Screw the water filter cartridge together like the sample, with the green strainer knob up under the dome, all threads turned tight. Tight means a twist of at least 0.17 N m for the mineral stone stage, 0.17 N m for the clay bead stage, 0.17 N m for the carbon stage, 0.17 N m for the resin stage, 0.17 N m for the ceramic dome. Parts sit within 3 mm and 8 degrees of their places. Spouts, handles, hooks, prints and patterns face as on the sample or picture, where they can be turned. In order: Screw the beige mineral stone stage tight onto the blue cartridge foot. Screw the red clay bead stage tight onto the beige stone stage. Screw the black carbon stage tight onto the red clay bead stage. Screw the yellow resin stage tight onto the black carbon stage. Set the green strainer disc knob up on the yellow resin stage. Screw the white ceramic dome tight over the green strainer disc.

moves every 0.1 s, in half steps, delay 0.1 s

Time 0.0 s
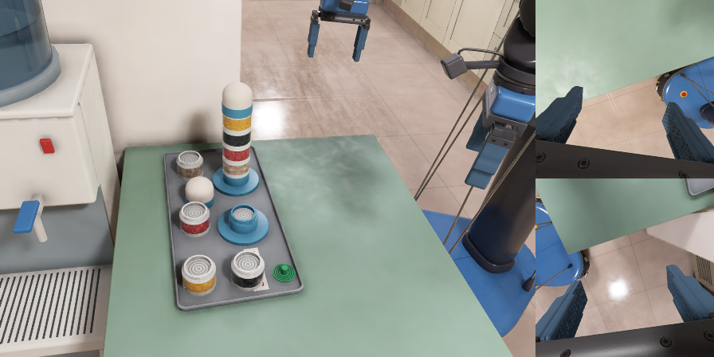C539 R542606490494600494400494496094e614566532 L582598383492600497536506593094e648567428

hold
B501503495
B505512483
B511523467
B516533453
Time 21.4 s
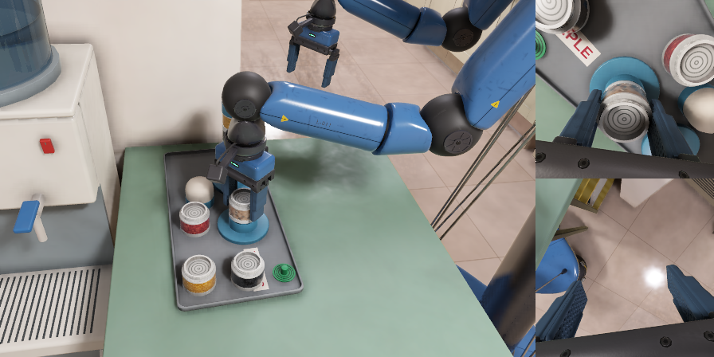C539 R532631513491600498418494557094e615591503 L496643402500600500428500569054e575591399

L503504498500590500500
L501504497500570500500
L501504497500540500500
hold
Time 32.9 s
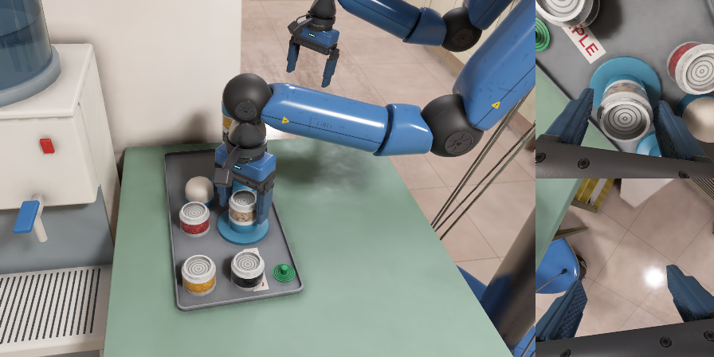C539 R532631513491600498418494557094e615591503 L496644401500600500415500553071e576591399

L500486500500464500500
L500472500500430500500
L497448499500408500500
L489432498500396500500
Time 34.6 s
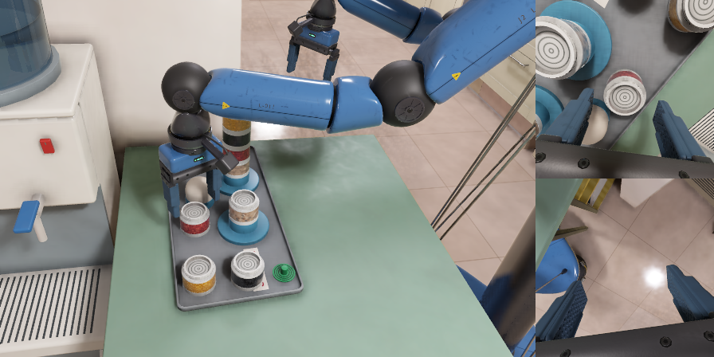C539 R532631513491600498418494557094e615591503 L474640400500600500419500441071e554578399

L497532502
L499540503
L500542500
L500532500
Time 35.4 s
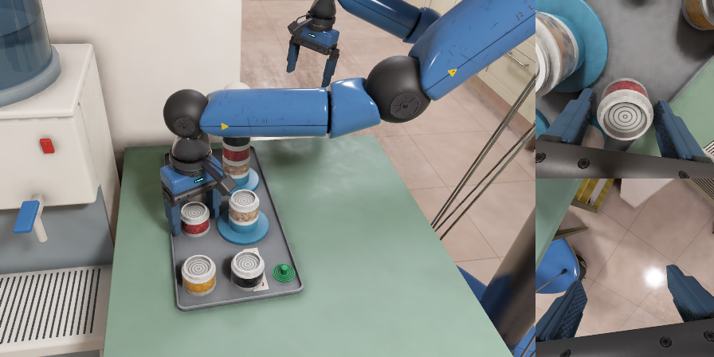C539 R532631513491600498418494557094e615591503 L473651400500600500419500441071e552577399

L500498500500500500460
L500500500500500500460
L500500500500500500460
hold
L500498500500500500460
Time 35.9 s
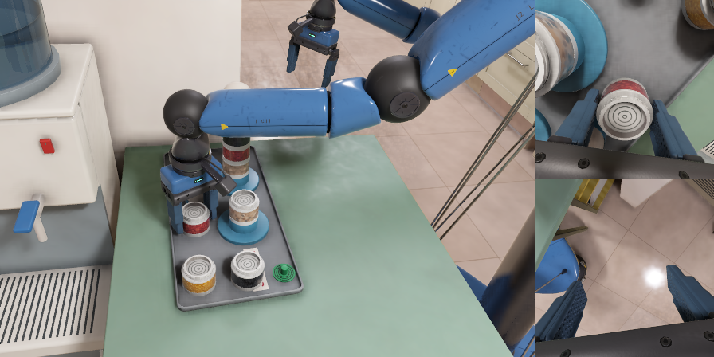C539 R532631513491600498418494557094e615591503 L473651400500600500419500441055e552576399

L500498500500500500490
L500498500500500500490
L502498499500498500490
hold
L501500502
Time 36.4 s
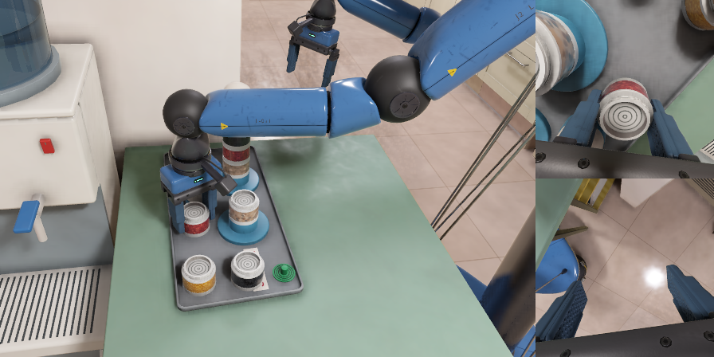C539 R532631513491600498418494557094e615591503 L473651400500600500420500440054e552576399

hold
L500498500
hold
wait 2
R500494500 L500494500
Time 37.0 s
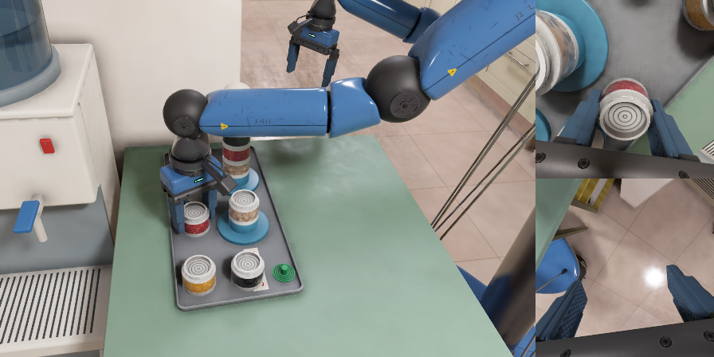C539 R532631513491600498418494557094e615591503 L473651400500600500420500440054e552577399

R500482500e500482500 L500482500e500482500
R500466500e500464500 L500466500e500466500
R502456499e500458500 L502454499e502460499
R503454501e500460500 L503452501e503462501
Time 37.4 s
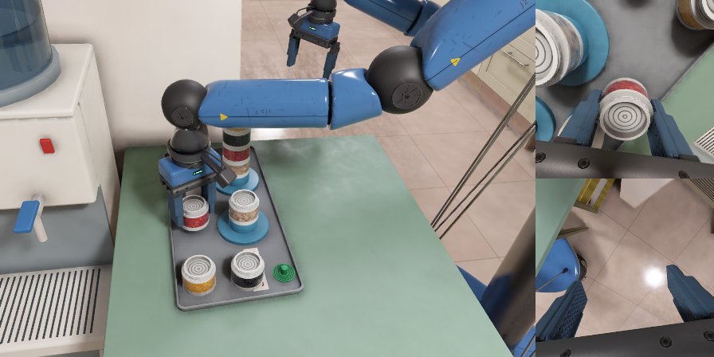C539 R532625513491600498418494557094e614585503 L473645400500600500420500440054e552571399

R503460501e500460500 L503460501e500460500
R500474500e502466499 L500474500e497464499
hold
hold
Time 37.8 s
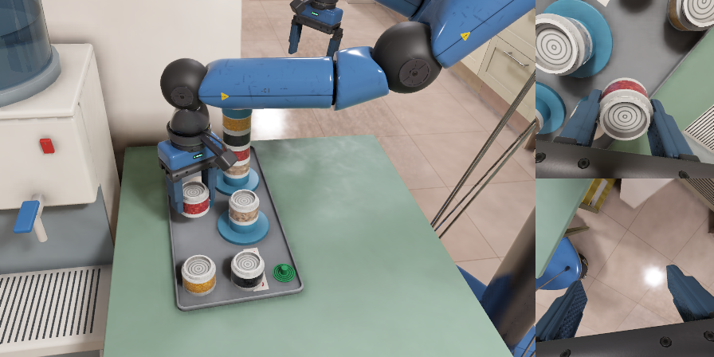C539 R532619513491600498418494557094e615578503 L473639400500600500420500440054e552564399

hold
hold
hold
L503488501500472500500
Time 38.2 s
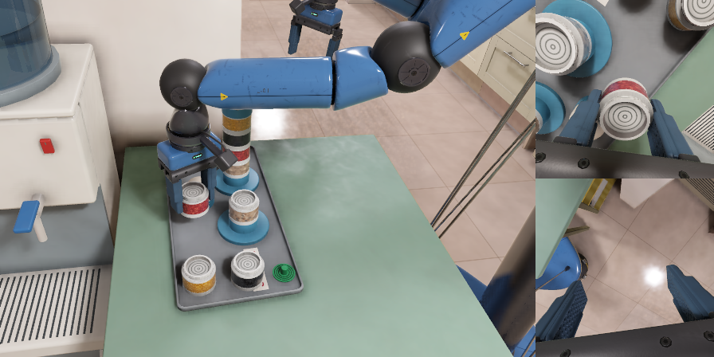C539 R532619513491600498418494557094e615579503 L473639400500600500420500440054e552564399

L504476499500440500500
L514464500500418500500
L527456501500402500500
L545466504500396500500
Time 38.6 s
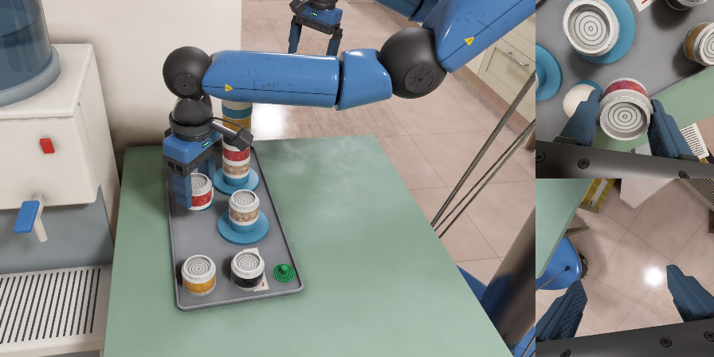C539 R532619513491600498418494557094e615579503 L475633400500600500458500409054e554566399

L560478504500394500500
L567490504502394499500
L564500504502394499500
L553508504500394500500
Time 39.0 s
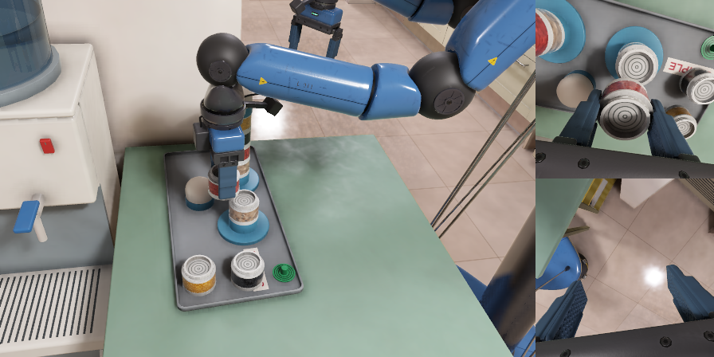C539 R532619513491600498418494557094e614578503 L490629401500600500547500412054e570576399

R500500500 L540512503500398500500
L523512502500412500500
L510510501500430500500
L504504499502460499500
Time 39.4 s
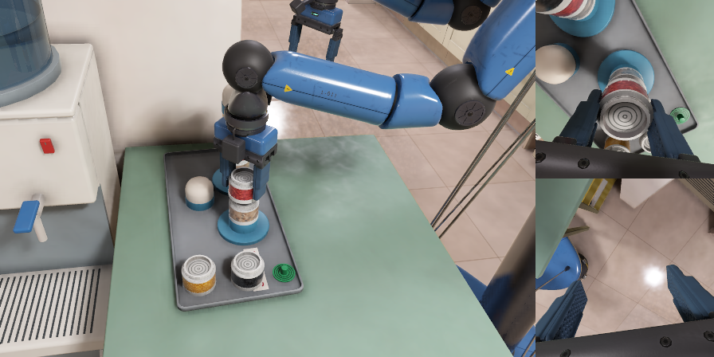C539 R532619513491600498418494557094e615578503 L496632402500600500592500460054e576579399

L503502501502486499500
L500500500500498500500
L500498500
hold
hold
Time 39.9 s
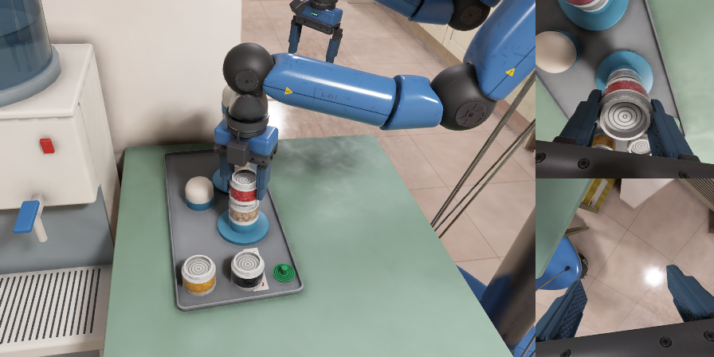C539 R532619513491600498418494557094e615579503 L496632402500600500594500466054e576579399

L500502500
L499504498
L499506498
L501508497
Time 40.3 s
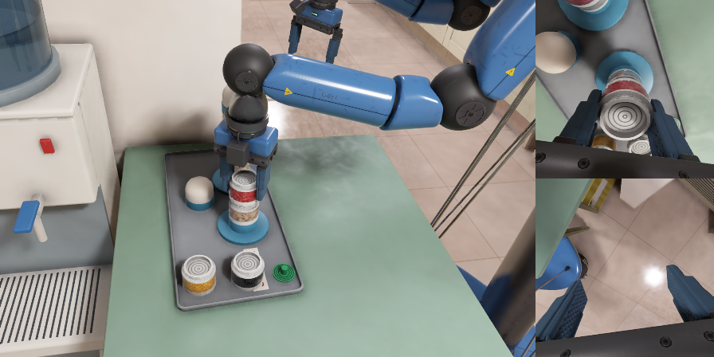C539 R532619513491600498418494557094e615579503 L496632402500600500594500466054e576579399

L502508499
L500508500500504500500
L500506500500530500500
L500506500500558500500
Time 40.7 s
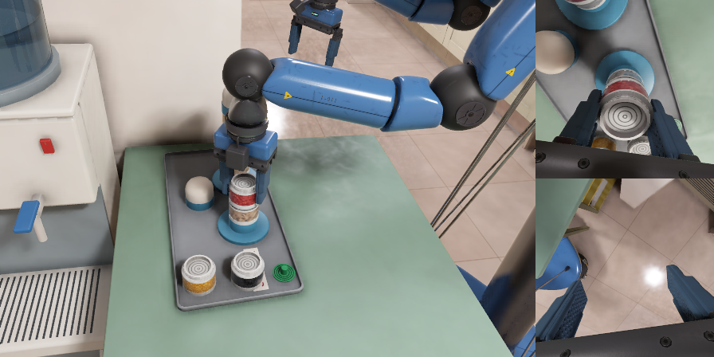C539 R532619513491600498418494557094e615578503 L496634402500600500593500464054e576579399

L500506500500582500500
L500506500500600500500
L500506500500608500500
L500506500500608500500
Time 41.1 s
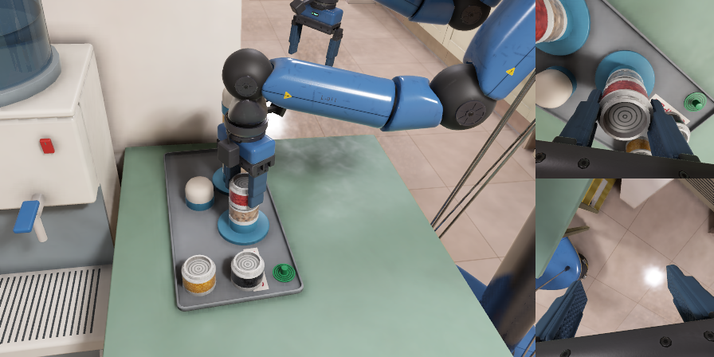C539 R533619513491600498418494557094e615578503 L496634402500600500558500419054e576578399

L500506500500608500500
L500506500500608500500
L502504499500608500500
L502504499500608500500
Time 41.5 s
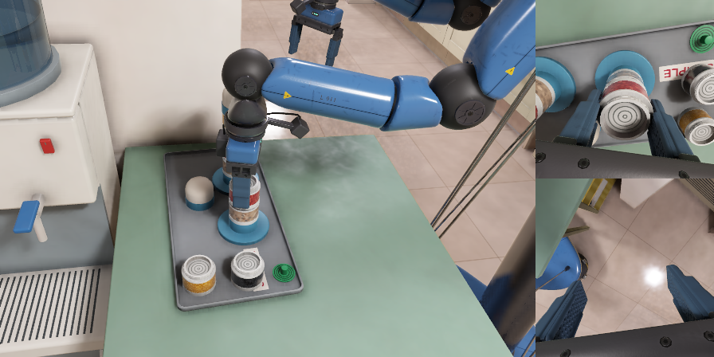C539 R533619513491600498418494557094e615579503 L496634402500600500470500405054e576578399

L502504499500608500500
L502504499500608500500
L501504497500608500500
L501504497500608500500
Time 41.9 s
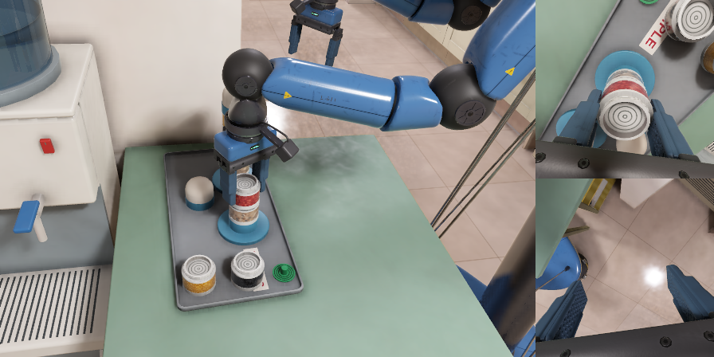C539 R533619513491600498418494557094e615579503 L496634402500600500410500457054e576579399

L501504497500608500500
L499504498498608501500
L499504498498608501500
L499504498500608500500
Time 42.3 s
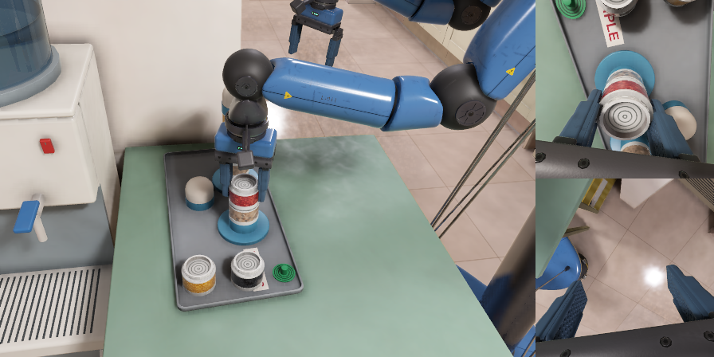C539 R533619513491600498418494557094e615579503 L496634402500600500407500537054e576579399

L499502498500608500500
L499504498500604500500
L500504500500588500500
L500502500500568500500
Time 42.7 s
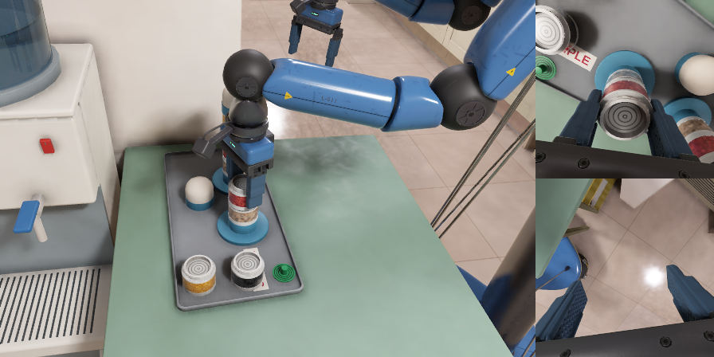C539 R533619513491600498418494557094e615579503 L496634402500600500453500588054e576579399

L500502500500540500500
hold
hold
hold
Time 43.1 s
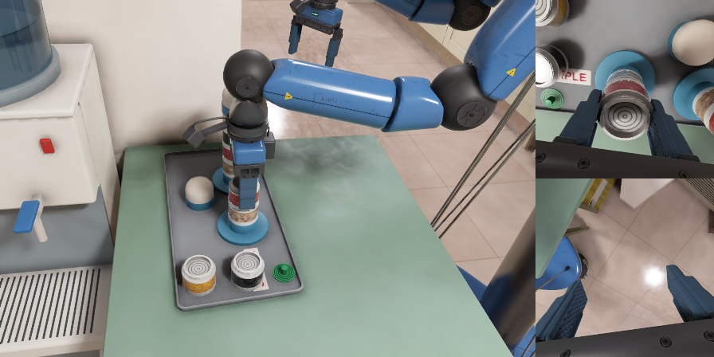C539 R532619513491600498418494557094e615579503 L496634402500600500484500599054e576579399

L498504501500500500512
hold
hold
hold
hold
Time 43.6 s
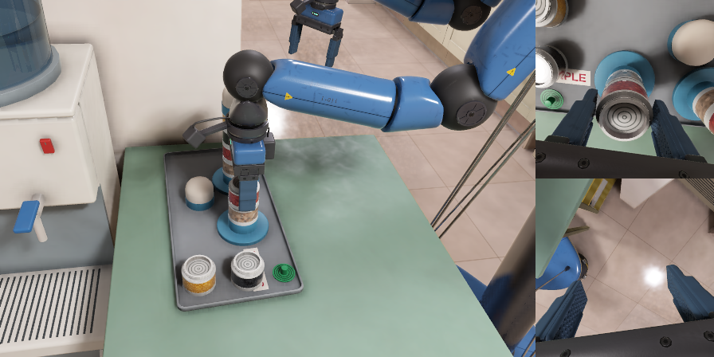C539 R532619513491600498418494557094e615579503 L496635402500600500484500599066e576579399

hold
L503498501500482500500
L503498501500454500500
L502498499500428500500
